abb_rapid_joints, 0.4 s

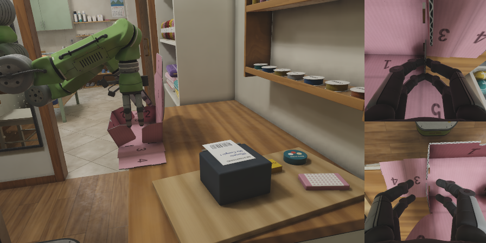R joints -9 3 67 41 123 144 41, 550 -123 937, 0 0 -100, -1 100 0, 45, tips 18 -31 147, 18 30 146, -18 30 146, -18 -30 147. L joints -13 7 15 100 136 113 64, 593 110 913, 52 0 -86, -1 100 0, 0, tips 18 6 145, 18 -7 145, -18 -5 145, -18 4 145. Torso joints 718. Base. Camera 580 -942 1193, 14 94 -32, 98 -16 -6
T_ROB_R: MoveAbsJ [-9.1,2.7,67.3,41.0,122.7,144.5,41.2], vmax, fine, tool0;
T_ROB_R: g_MoveTo 44.7;
T_ROB_R: Set_thumb [18.4,-30.6,146.7];
T_ROB_R: Set_index [18.4,30.1,146.3];
T_ROB_R: Set_middle [-18.4,30.3,146.5];
T_ROB_R: Set_ring [-18.4,-30.4,146.6];
T_ROB_L: MoveAbsJ [-12.9,6.9,15.2,100.5,136.3,112.5,64.5], vmax, fine, tool0;
T_ROB_L: g_MoveTo 0.0;
T_ROB_L: Set_thumb [17.7,5.5,144.8];
T_ROB_L: Set_index [18.4,-6.5,145.5];
T_ROB_L: Set_middle [-18.4,-4.8,145.1];
T_ROB_L: Set_ring [-18.4,4.5,145.2];
Set_torso [718.1];
Set_base [0.0,0.0,0.0];

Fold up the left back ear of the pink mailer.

T_ROB_R: MoveAbsJ [-9.3,3.4,57.6,45.8,128.8,136.1,47.6], vmax, fine, tool0;
T_ROB_R: Set_thumb [18.4,-30.7,146.7];
T_ROB_R: Set_index [18.4,30.0,146.4];
T_ROB_R: Set_middle [-18.4,31.0,147.2];
T_ROB_R: Set_ring [-18.4,-30.7,147.2];
T_ROB_L: MoveAbsJ [-12.8,7.3,14.4,99.4,137.0,111.4,65.1], vmax, fine, tool0;
T_ROB_L: Set_thumb [18.3,-18.1,129.2];
T_ROB_L: Set_index [18.4,29.5,120.8];
T_ROB_L: Set_middle [-18.4,29.6,120.7];
T_ROB_L: Set_ring [-18.4,-30.3,120.4];
